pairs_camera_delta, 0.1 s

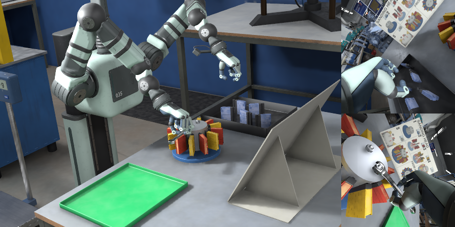R 39 74 1646, 12 98 13, 86 -4 -51, 3, tips 15 29 91, 15 49 91, 6 38 52, -9 36 47. L 225 -123 1886, 10 92 37, -77 -17 62, 15, tips 14 -20 91, 14 -59 92, 5 -36 62, -8 -34 55. Base. Camera 784, -9 -92 -37

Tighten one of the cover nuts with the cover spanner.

R: position x=+1 y=+1 z=+0 rotation rx=+1.0 ry=-2.8 rz=+1.0 grip=-3 thumb thumb_x=+1 thumb_y=+7 thumb_z=-2 index index_x=+3 index_y=-12 index_z=-8 middle middle_x=+0 middle_y=+0 middle_z=+0 ring ring_x=+0 ring_y=+0 ring_z=+0 | L: position x=-1 y=+0 z=-1 rotation rx=+0.1 ry=+0.0 rz=+0.0 grip=+1 thumb thumb_x=+0 thumb_y=+0 thumb_z=+0 index index_x=+0 index_y=+0 index_z=+0 middle middle_x=+0 middle_y=+0 middle_z=+0 ring ring_x=+0 ring_y=+0 ring_z=-1 | base forward=+0 left=+0 turn_left=+0.0
